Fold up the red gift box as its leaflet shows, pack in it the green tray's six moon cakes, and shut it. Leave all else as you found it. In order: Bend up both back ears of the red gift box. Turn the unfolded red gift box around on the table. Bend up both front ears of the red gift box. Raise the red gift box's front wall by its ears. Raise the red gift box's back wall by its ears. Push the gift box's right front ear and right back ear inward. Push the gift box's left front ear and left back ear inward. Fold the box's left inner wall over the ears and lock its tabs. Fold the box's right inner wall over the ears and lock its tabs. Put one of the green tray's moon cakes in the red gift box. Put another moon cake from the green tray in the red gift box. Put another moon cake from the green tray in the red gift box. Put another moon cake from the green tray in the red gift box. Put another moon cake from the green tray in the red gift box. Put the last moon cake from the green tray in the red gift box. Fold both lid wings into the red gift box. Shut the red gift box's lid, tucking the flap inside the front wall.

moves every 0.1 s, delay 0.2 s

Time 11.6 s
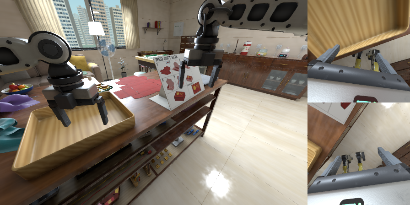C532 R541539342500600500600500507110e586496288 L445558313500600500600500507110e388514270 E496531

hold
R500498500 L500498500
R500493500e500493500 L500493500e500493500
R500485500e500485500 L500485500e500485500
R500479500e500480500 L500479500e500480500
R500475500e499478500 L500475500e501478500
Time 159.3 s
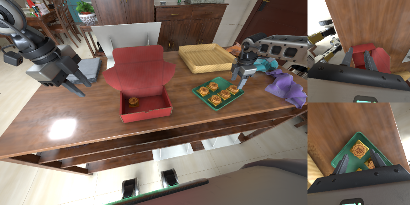C551 R617596362526596498494500400064e609526293 L440562316515598512517486598034e381526261 E488550

R502505500
hold
hold
R499500500500500500494
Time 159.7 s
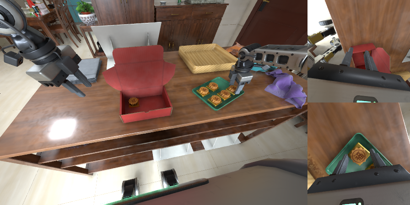C551 R619604361526596499495500400064e609528294 L440563316515598512517486598034e381526261 E488550

hold
R500500500500500500494
hold
R500499500500500500494
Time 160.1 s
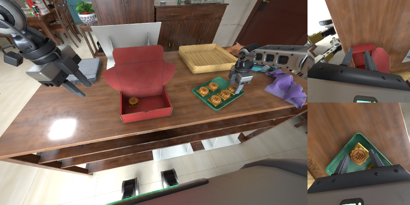C551 R619604361526596499495500400058e609528294 L440563316515598512517486598034e381526261 E488550

hold
R500500500500500500494
hold
hold
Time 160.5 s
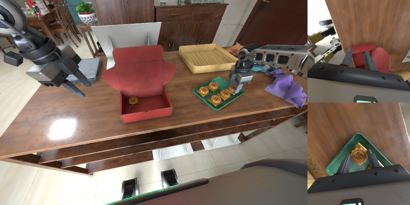C551 R619604361526596499495500400048e609528294 L440563316515598512517486598034e381526261 E488550

hold
R500498500
R499488500
R497478500
R495474499
R494476499
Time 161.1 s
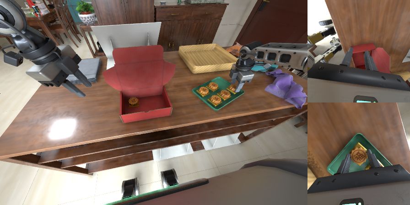C551 R619600361526596499495500400048e609527293 L440563316515598512517486598034e381526261 E488550

R496485499
hold
hold
hold
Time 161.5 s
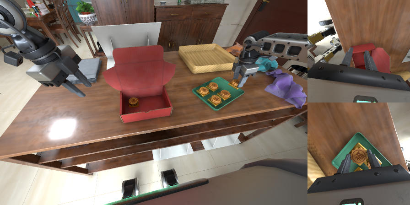C551 R617592361526596499495500400048e610524292 L440563316515598512517486598034e381526261 E488550

R477487493
R454474486
R446472483500498500500
R447479482500494500500
R449487483499484501500e500493499
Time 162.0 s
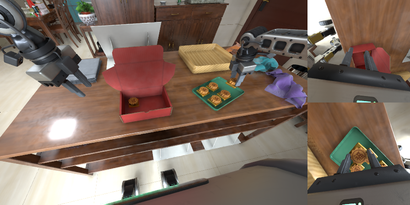C551 R607587358526596499495500400048e611522290 L440563316515598512517486598034e381526261 E488550

R451494483499475501500e499492500
R449497483500471500500
R447499483500470500500
R446499482499470500500
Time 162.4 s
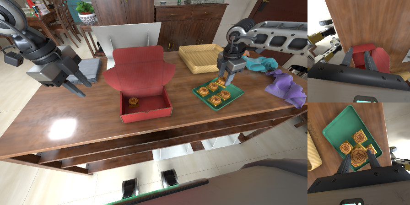C551 R585581351526596505518500402048e611519290 L440563316515598512517486598034e381526261 E488550

R446499482499470501500
R446499483500470501500
R446499483500470500500e482494517
R447499484500471500500e477492519
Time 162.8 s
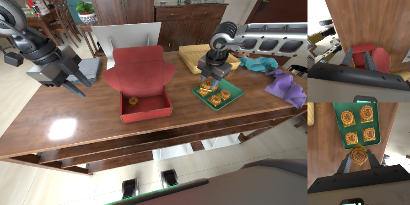C551 R561580343521596516559500419048e608518293 L440563316515598512517486598034e381526261 E488550

R447500487499475500500e473492521
R443500492499485501500e462493526 L500500500
R439501496500495501500e450494529
R436501498
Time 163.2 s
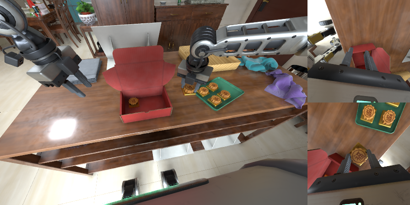C551 R538580337513596523587500451048e598515302 L440563316515598512517486598034e381526261 E488550

R436502500
R437504502
R440510504
R453526511
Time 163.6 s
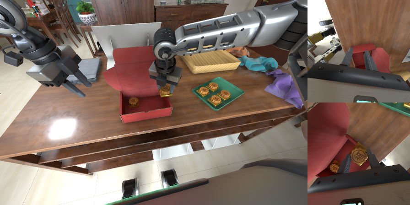C551 R510581336512596523589500455048e574513314 L440563316515598512517486598034e381526261 E488550

R468541517
R485540513
R497530506
R502521502
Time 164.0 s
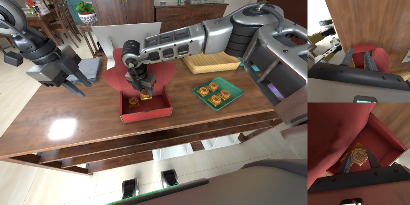C551 R489591340512597523589500455048e552521318 L440563316515598512517486598034e381526261 E488550

R501517501
R501512501
R501508500
hold
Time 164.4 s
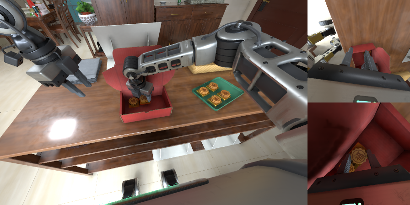C551 R488602341511597524589500455048e550527318 L440563316515598512517486597034e381526261 E488550

R500501500500500500510
R500500500500500500507
R500500500
hold
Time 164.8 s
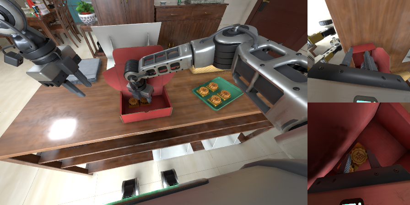C551 R488604341511597524589500455055e549528318 L440563316515598512517486598034e381526261 E488550

R500496499
R502474492
R506452485500500500503e511470499
R520449482e524467497
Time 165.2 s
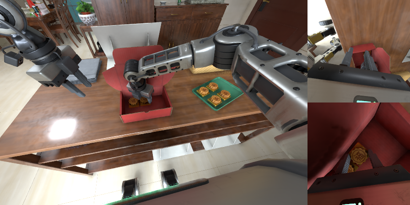C551 R488604341511597523589500455055e550528318 L440563316515598512517486598034e381526261 E488550

R536458484e540472494
R552476492
R561490500
R565498503
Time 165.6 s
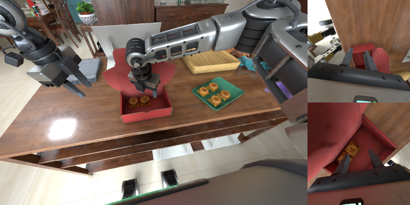C551 R497584334511596524590501455058e561515317 L440563316516598512517486598034e381526261 E488550

R565499505
R564500507500501499500
R561501510500504499503
R554502517500514499500e532503477
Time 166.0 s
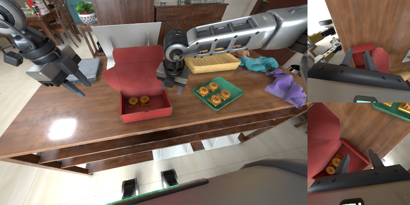C551 R524581335511596524590501455058e587514308 L440563316516598512517486598034e381526261 E488550

R546503523500524499500
R542504527500530499500
R542505529500531499500
R543505530500530499500
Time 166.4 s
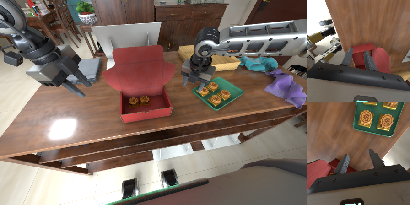C551 R548582342516596521579501439061e602516299 L440563316516598512517486598034e381526261 E488550

R542504530500530499504
R542504530501530499500
R541504529501530499500
R540504529501529500500e488502511
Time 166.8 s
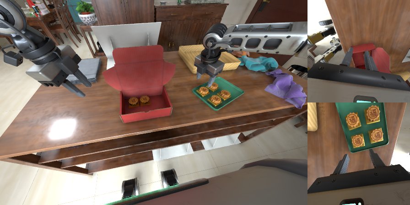C551 R566584355525596511543499410065e603519298 L440563316515598512517486598034e381526261 E488550

R536503527501526500500
R523502517501516499500
R509501507500507499500
hold
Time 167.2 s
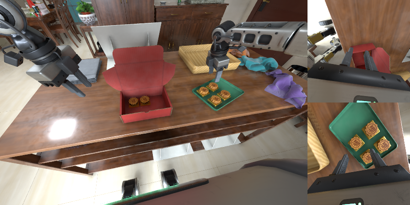C551 R584586367527596500501500400065e599520302 L440563316515598512517486597034e381526261 E488550

R500500501
hold
hold
R503515500501499500500
